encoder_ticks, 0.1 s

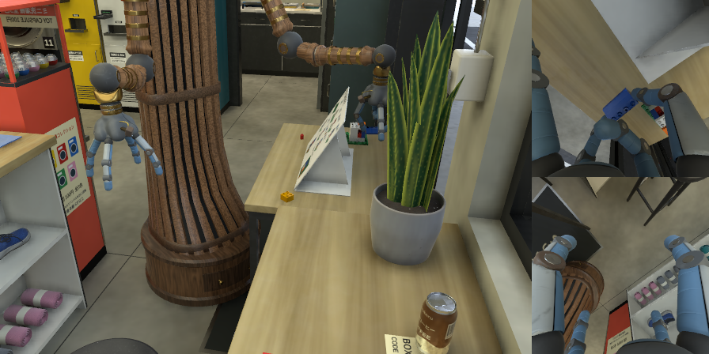R joints 21 -4 16 109 5 -100 99, 444 -500 899, 12 0 -99, -70 -71 -8, 195, tips 0 -110 179, 109 0 179, 0 109 179, -109 0 179. L joints 35 20 -23 78 5 -98 34, 642 447 879, -4 3 -100, -68 -73 0, 60, tips 0 41 179, 153 0 151, 0 -39 179, 26 0 114. Torso joints 584. Base. Camera 1656 -921 1487, -70 56 -45, 63 78 0
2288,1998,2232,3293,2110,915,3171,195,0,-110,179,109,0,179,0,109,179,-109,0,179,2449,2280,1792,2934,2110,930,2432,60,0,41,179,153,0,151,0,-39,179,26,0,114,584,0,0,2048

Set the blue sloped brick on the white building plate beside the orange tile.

2288,1998,2232,3293,2110,915,3171,195,0,-110,179,109,0,179,0,109,179,-109,0,179,2451,2264,1815,2953,2100,911,2511,45,0,37,178,154,0,150,0,-34,178,26,0,113,584,0,0,2048
